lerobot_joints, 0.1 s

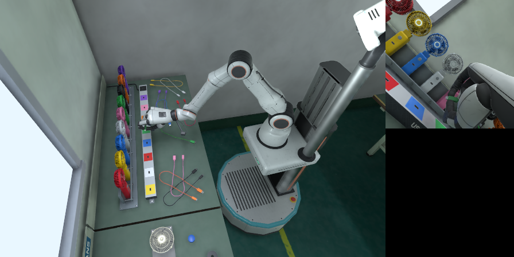R joints 26 37 115 -5 -61 14, 752 -245 98, 64 -24 -73, 76 5 65, 0, tips 22 53 153, 26 80 157, 9 65 89, -15 62 79, -31 59 72. Torso joints 479. Base. Camera 675 661 1137, -15 -62 -77, -97 24 -1
{"j1.pos": 26.5, "j2.pos": 36.7, "j3.pos": 115.0, "j4.pos": -4.7, "j5.pos": -61.4, "j6.pos": 13.8, "grip.pos": 0, "thumb_x.pos": 22.1, "thumb_y.pos": 52.6, "thumb_z.pos": 153.2, "index_x.pos": 25.7, "index_y.pos": 80.2, "index_z.pos": 157.4, "middle_x.pos": 9.3, "middle_y.pos": 64.6, "middle_z.pos": 89.1, "ring_x.pos": -14.8, "ring_y.pos": 61.8, "ring_z.pos": 79.2, "little_x.pos": -31.5, "little_y.pos": 59.4, "little_z.pos": 72.1, "t1.pos": 479.5, "forward.pos": 0.0, "left.pos": 0.0, "turn_left.pos": 0.0}

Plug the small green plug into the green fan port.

{"j1.pos": 29.6, "j2.pos": 37.6, "j3.pos": 113.2, "j4.pos": -19.0, "j5.pos": -62.8, "j6.pos": 19.8, "grip.pos": 0, "thumb_x.pos": 23.1, "thumb_y.pos": 61.6, "thumb_z.pos": 150.2, "index_x.pos": 27.4, "index_y.pos": 71.7, "index_z.pos": 152.9, "middle_x.pos": 9.4, "middle_y.pos": 64.6, "middle_z.pos": 89.2, "ring_x.pos": -14.4, "ring_y.pos": 61.6, "ring_z.pos": 79.0, "little_x.pos": -30.9, "little_y.pos": 59.8, "little_z.pos": 71.8, "t1.pos": 479.4, "forward.pos": 0.1, "left.pos": 0.0, "turn_left.pos": 0.0}
